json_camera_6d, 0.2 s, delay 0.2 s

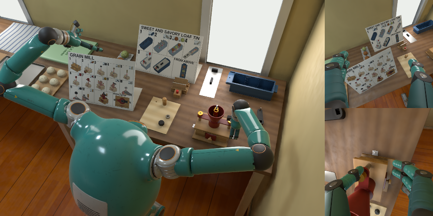R 360 107 1451, 9 46 88, -19 88 -44, 63, tips 0 -42 146, 12 38 146, -12 38 146. L -341 -315 1344, 48 -12 87, 72 62 -31, 126, tips 0 75 145, 12 -74 147, -12 -74 147. Base. Camera 1338, -4 -63 -77
{"right": {"position": [0.360, 0.107, 1.451], "rotation": [0.979, 0.127, -0.162, -0.187, 0.877, -0.442], "gripper": 0.063, "thumb": [0.000, -0.042, 0.146], "index": [0.012, 0.038, 0.146], "middle": [-0.012, 0.038, 0.146]}, "left": {"position": [-0.341, -0.315, 1.344], "rotation": [0.501, -0.773, -0.389, 0.718, 0.622, -0.313], "gripper": 0.126, "thumb": [0.000, 0.075, 0.145], "index": [0.012, -0.074, 0.147], "middle": [-0.012, -0.074, 0.147]}, "base": [0.000, 0.000, 0.000]}

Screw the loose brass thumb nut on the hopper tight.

{"right": {"position": [0.330, 0.106, 1.454], "rotation": [0.981, 0.123, -0.153, -0.179, 0.876, -0.448], "gripper": 0.056, "thumb": [0.000, -0.034, 0.146], "index": [0.012, 0.038, 0.146], "middle": [-0.012, 0.038, 0.146]}, "left": {"position": [-0.343, -0.315, 1.343], "rotation": [0.499, -0.774, -0.390, 0.718, 0.621, -0.314], "gripper": 0.126, "thumb": [0.000, 0.075, 0.145], "index": [0.012, -0.074, 0.147], "middle": [-0.012, -0.074, 0.147]}, "base": [0.000, 0.000, 0.001]}
